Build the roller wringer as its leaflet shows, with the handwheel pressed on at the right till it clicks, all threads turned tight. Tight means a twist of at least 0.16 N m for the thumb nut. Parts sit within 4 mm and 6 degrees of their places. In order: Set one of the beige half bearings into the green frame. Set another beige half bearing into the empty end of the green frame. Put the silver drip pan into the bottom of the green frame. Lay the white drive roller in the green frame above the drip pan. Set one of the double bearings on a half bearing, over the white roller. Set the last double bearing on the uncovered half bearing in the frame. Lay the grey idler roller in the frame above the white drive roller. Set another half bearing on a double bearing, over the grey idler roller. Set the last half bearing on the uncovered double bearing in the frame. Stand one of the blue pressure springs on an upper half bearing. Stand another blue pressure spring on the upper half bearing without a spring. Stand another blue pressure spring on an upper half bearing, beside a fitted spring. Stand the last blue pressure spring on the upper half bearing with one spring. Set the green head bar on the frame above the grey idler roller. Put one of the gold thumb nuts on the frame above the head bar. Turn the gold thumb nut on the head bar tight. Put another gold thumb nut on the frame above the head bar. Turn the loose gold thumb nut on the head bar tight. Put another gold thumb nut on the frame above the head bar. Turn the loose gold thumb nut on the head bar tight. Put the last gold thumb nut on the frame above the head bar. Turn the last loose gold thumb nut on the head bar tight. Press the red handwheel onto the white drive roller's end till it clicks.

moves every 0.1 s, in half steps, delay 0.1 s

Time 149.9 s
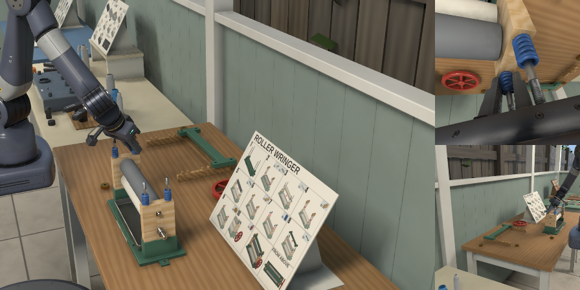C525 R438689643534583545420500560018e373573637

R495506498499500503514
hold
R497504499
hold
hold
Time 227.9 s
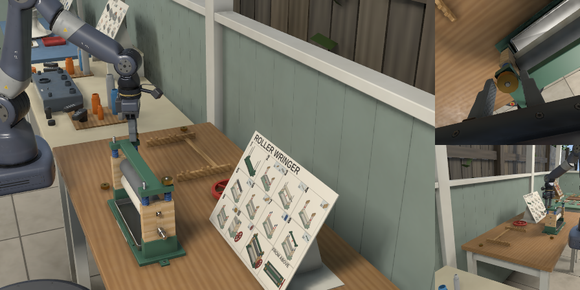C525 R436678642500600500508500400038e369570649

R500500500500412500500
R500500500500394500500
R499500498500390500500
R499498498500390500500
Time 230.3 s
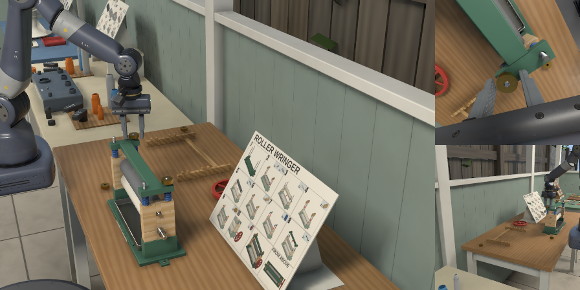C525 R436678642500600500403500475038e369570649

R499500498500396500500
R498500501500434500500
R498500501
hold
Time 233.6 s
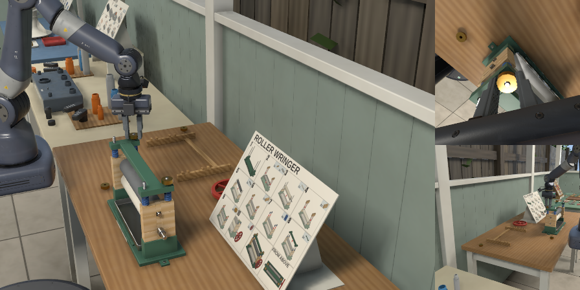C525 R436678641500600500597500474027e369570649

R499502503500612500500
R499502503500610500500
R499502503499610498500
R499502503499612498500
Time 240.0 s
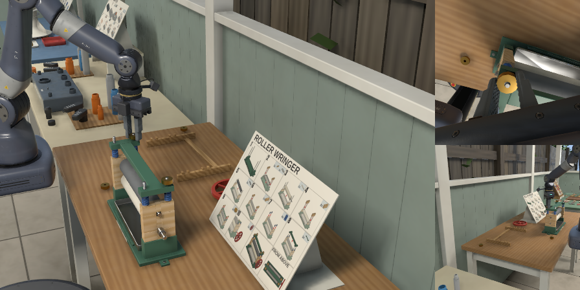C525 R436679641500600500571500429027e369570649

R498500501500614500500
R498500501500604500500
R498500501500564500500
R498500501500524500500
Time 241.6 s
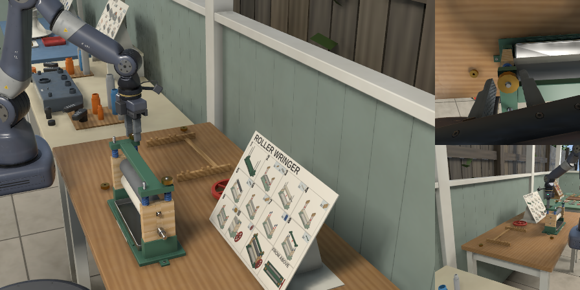C525 R436679642500600500575500433038e369570649

R500500500500388500500
R500498500500386500500
R499498498500386500500
R497498499500388500500
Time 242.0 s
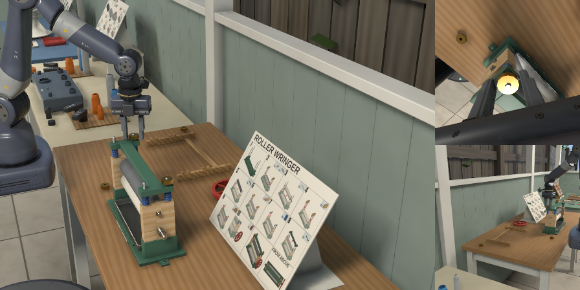C525 R436679642500600500599500513038e369570649

R498500501500388500500
R500500500500388500500
R500500500500386500500
R500498500500388500500
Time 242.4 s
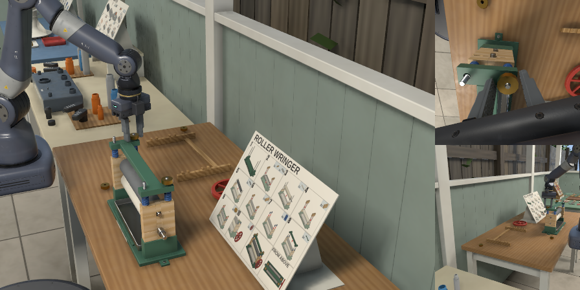C525 R436679642500600500554499584038e369570649

R499498498500390500500
R499500498498388501500
R498500501498388501500
R498500501500388500500
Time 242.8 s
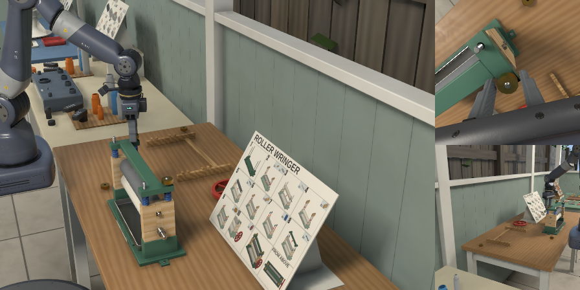C525 R436679642500600500473500596038e369570649

R500498500500388500500
R499498498500388500500
R500500500500386500500
R500500500500390500500
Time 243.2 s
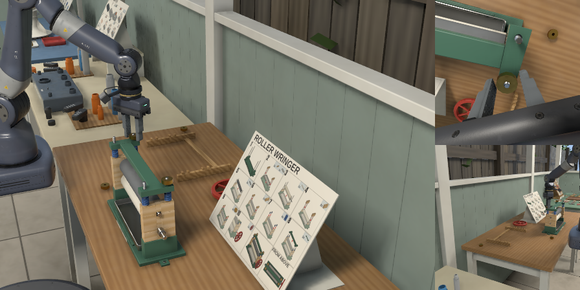C525 R436679642500600500409500542038e369570649

R500500500498396501500
R497500499498436501500
R497500499500478500500
hold
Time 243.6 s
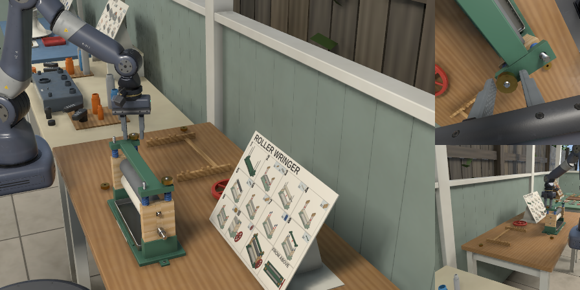C525 R436679642500600500400500494038e369570649

R500498500
R500498500500500500462
hold
hold
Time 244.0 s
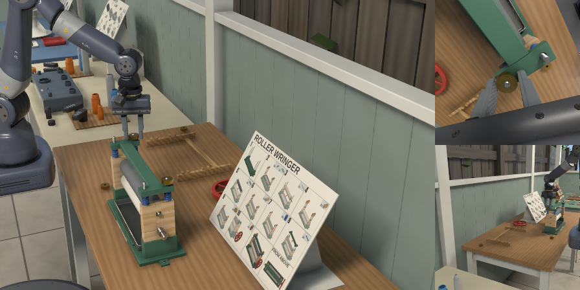C525 R436679642500600500400500493027e369570649

hold
R497500499500508500500
R497500499500544500500
R497500499500582500500
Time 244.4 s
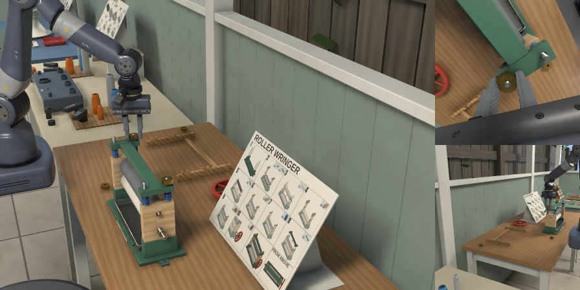C525 R436679642500600500400500508027e369570649

R497500499500598500500
R497500499500602500500
R497500499500602500500
R497500499500604500500
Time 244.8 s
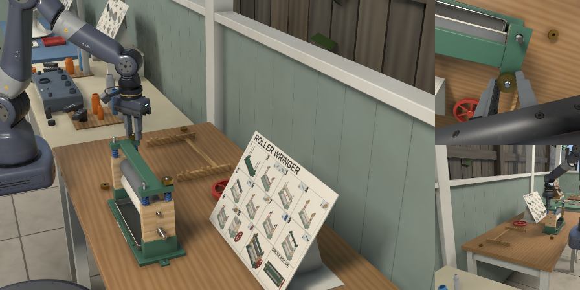C525 R436679642500600500432500574027e369570649

R497500499500604500500
R496500500500602500500
R496500501500602500500
R496500501500604500500
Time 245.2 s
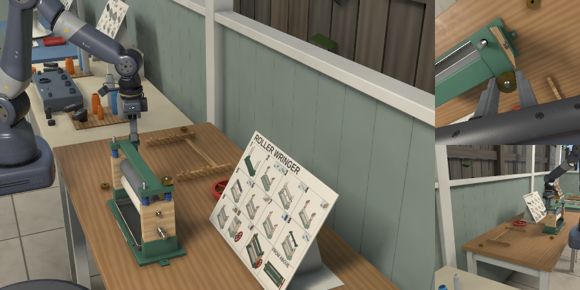C525 R436679641500600500504500600027e369570649

R496500501500602500500
R496500501499602498500
R496500501499604498500
R496500501500604500500
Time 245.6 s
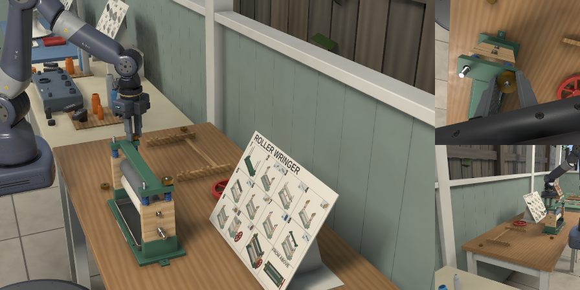C525 R436679641500600500573500568027e369570649

R496500501502602499500
R496500501502600499500
R496500501500586500500
R496500501500574500500
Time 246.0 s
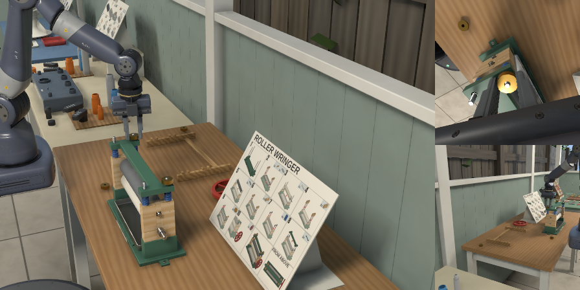C525 R436679641500600500600500503027e369570649

R499500503502568499500
R499500503500566500500
R498500501500568500500
R498502501500568500500
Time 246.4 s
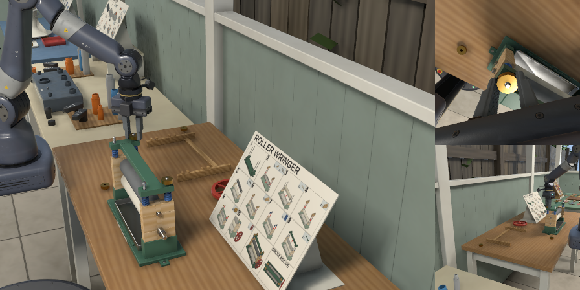C525 R436679642500600499590500456029e369570649

R497502499500568500500
R498500501500568500500
R498500501500566500500
R498500501500566500500
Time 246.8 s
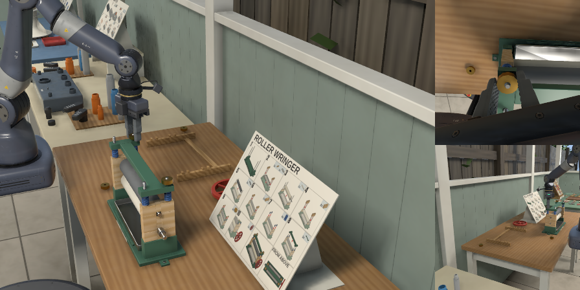C525 R436679642500600499557500418028e370570649

R498500501500564500500
R498500501502560499500
R498500501502542499500
hold
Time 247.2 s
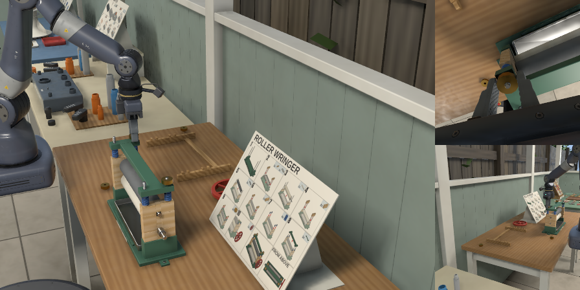C525 R436679641500600500521500402029e369570649

R498500501
hold
R498500501500502500513
hold
hold
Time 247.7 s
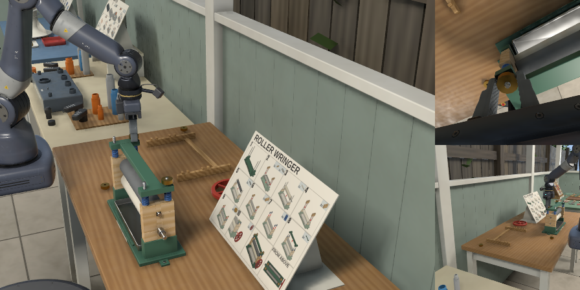C525 R436679642500600500520500402037e369570649

hold
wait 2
R500482500
R501464502500498500503
R501450519498486501500
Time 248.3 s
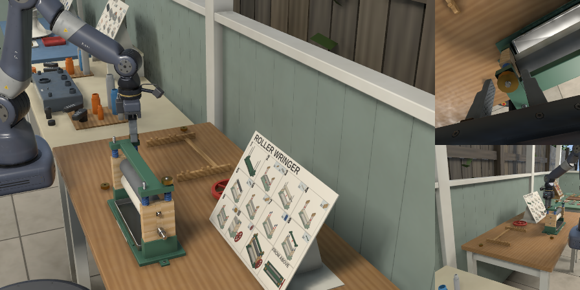C525 R436676642500600500520500402042e367570649

R506448543499468503500
R513472572500446504500
R515506595498430505500
R517522605496422506500
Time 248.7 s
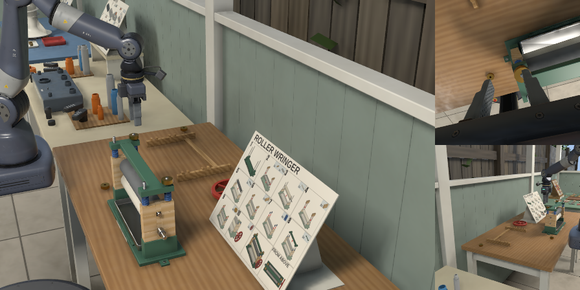C525 R438669653498600499549500413045e367570654

R517522605497420503500
R517522605497420503500
R517524605497420503500
R519524604496422501500
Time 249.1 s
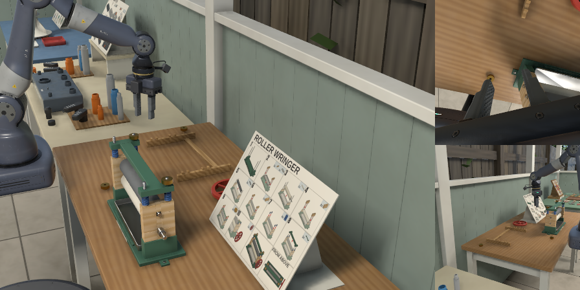C525 R442674677497600493590500456045e375573663

R519524604496422500500
R519526604496422500500
R520528602496422500500
R520530600496422500500
